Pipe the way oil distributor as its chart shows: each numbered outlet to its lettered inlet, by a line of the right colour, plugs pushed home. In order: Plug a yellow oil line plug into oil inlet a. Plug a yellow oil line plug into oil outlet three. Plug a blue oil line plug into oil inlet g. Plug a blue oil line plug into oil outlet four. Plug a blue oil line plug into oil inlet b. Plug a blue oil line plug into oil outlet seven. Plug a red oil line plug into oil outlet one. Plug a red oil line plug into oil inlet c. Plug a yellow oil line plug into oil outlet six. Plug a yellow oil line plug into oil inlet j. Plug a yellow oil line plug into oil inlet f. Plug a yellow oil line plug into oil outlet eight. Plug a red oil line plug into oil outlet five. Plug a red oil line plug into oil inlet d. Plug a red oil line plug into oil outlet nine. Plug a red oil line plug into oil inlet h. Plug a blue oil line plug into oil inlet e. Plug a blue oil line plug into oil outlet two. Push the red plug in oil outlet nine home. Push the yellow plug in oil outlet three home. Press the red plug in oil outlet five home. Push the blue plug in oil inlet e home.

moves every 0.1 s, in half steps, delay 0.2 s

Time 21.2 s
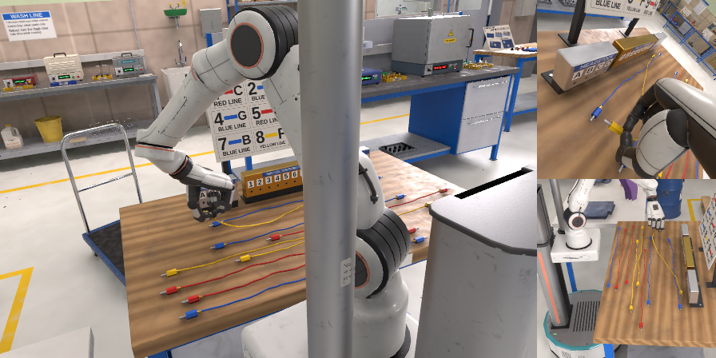C524 R455632477499600499582501557000t524556655i526576656m509564589r486561579l469559572e501513401

R510496489499524498500
R508498495499516498500
Rt501508496i501493496
R503498498t501505497i501496498
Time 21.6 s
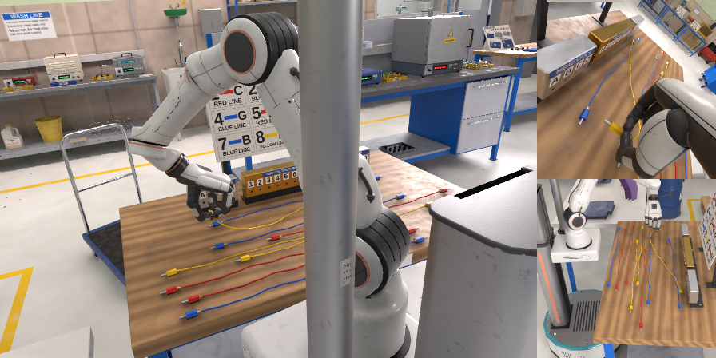C524 R457631475501600499592500540000t524556655i526576656m509564589r486561579l469559572e498515403

Rt501503497i501497498
hold
Rt500504498m500500501r500500501
R500500507i500497499
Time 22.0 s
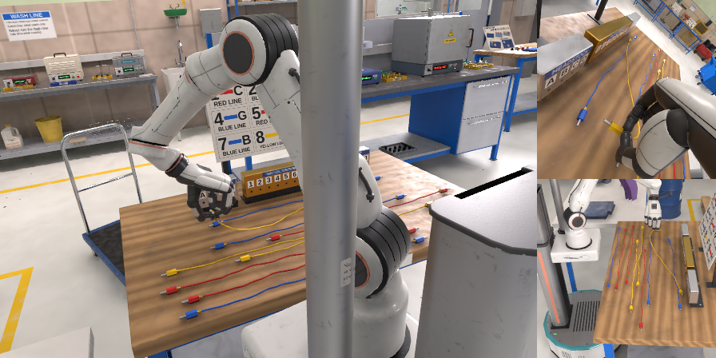C524 R457631475501600499592500540000t525555654i527575656m509564589r486561579l469559572e498515403

R496504517
R489510535501500502500
R482514554
R476518567502498503500
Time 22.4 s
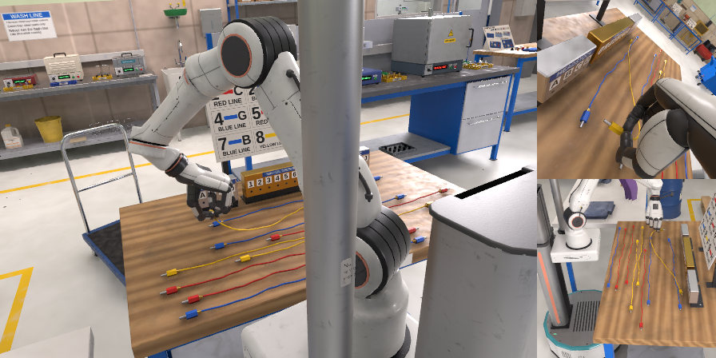C524 R455632479501600499592500540000t524556655i526576656m509564590r486561580l469559573e496517406

R473520576t501505497i501496498
R477516562t501506497i501495497r499500499
R487510536t501507496i501494497m500500499
R495502518504498502500t501508496i501493497
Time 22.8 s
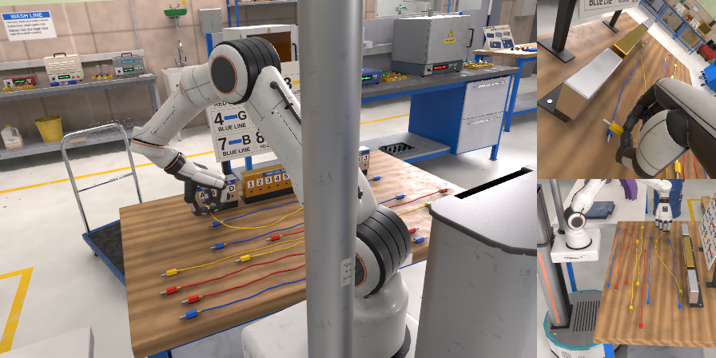C524 R449637494500600499592500540000t524556655i527576656m509564590r486561580l469559573e490526415

R498498508r500501499
Rt501507496i501495497
Rt501504498i501497499
hold
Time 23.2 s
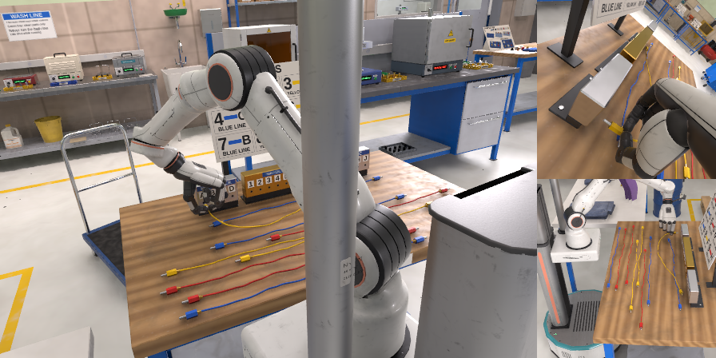C524 R448637497499600500591500541000t524556655i526575656m509564589r486561579l469559572e489527416

R502498499m500500501r500500501
Ri500497498
R502500503
R502502506
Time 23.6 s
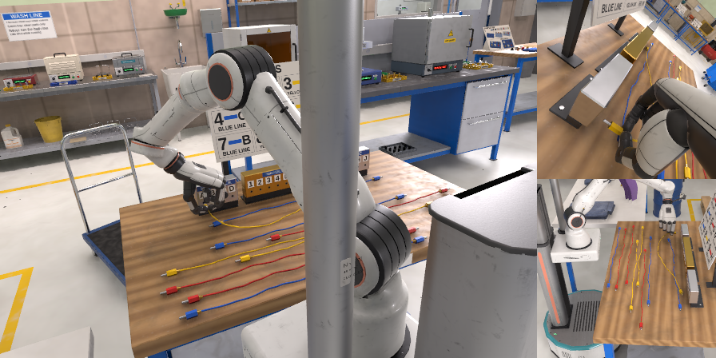C524 R448637497499600500591501541000t524555655i527575657m509564590r486561580l469559572e489527416

R497502511
R495500515
R497498514
R499498513
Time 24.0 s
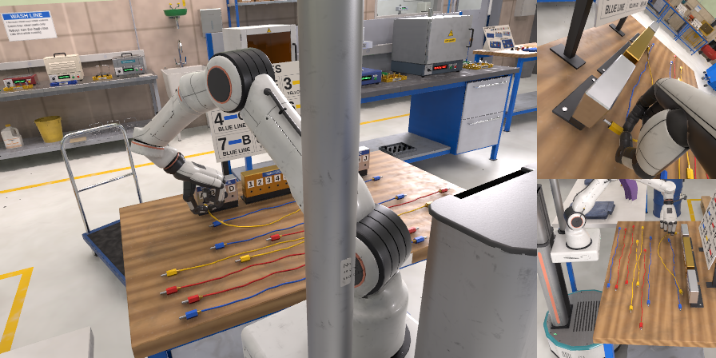C524 R447638499499600500591500541000t524556655i526575656m509564590r486561580l469559573e488529418

hold
hold
hold
hold
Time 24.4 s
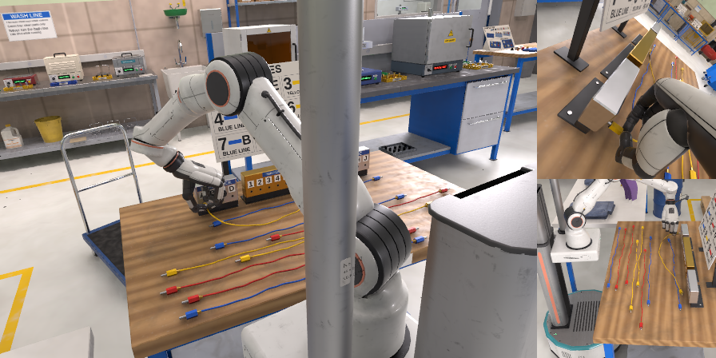C524 R447638501499600500591500541000t525556655i526575656m509564590r486561580l469559573e488530419

R501496502
R499496506
R496496509
R496496512t501505497i501496498
R495496515t501506497i501495498r500500499
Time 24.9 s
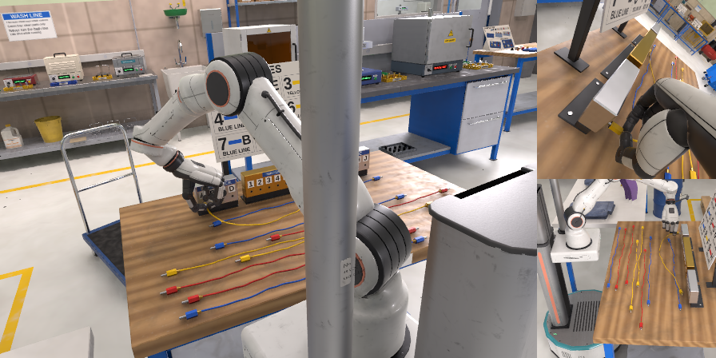C524 R446638502499600500591501541000t524556655i526576656m509564590r486561580l469559573e487531419

R495498515t501507496i501494497m500500499
R497498514i501493496
R497496511t502508496
R498498508i502492495
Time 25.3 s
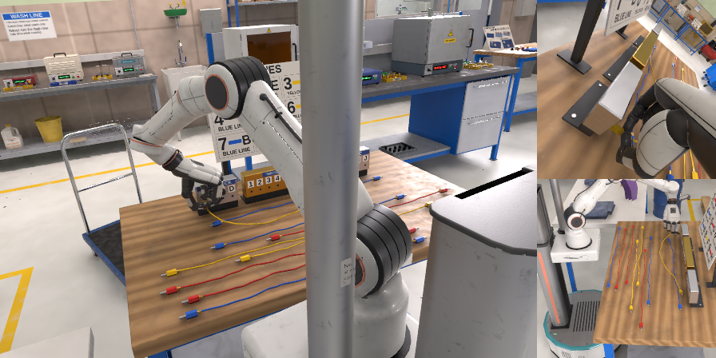C524 R446638504499600500591500540000t523556655i526576657m509564590r486561580l469559572e486532420

hold
Rt503509495
hold
Rt502507497i501494497
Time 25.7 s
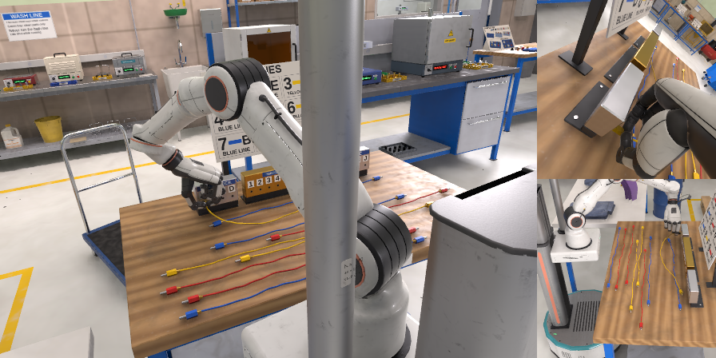C524 R445638505499600500591501541000t523556655i526576657m509564589r486561580l469559572e486533421

Rt500502499i500498499
Rt500499500i500501500
Rt500498500
Rt500497500i500502500
Rt500497500i500503500
Rt500495500i499507500m500499503r500499502l500499502
Rt501497500i499508500m500499508r500498506l500500504
Rt501498500i499507500m500497510r500498505l501497507
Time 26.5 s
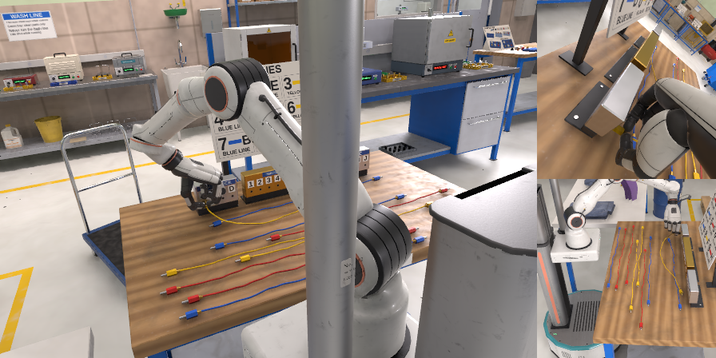C524 R445638504499600500591501541000t523552655i526579656m509564590r486561580l469559573e486533421

Ri500502500m499499510r500498509l501499504
R502498496i500499500m500500503l501498506
R504496495m500500503r500499507l501499506
R504496495i500498500m500500503r500500503l501498504
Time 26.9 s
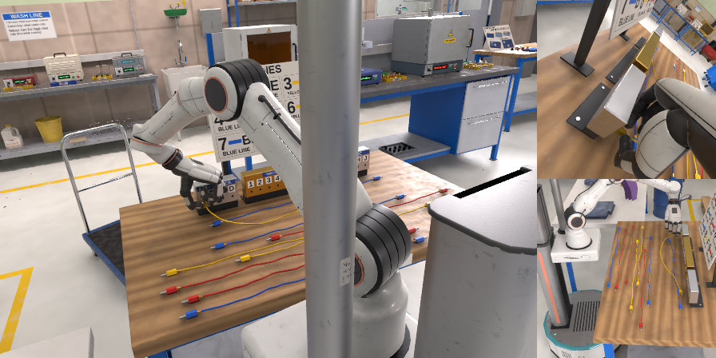C524 R445638505499600500591501541003t524550655i525586656m509561601r486558590l469557580e486533421

R507494489r500500502l500500502
R516488480m500501503l500500501
R536470478
R557456478503500501500
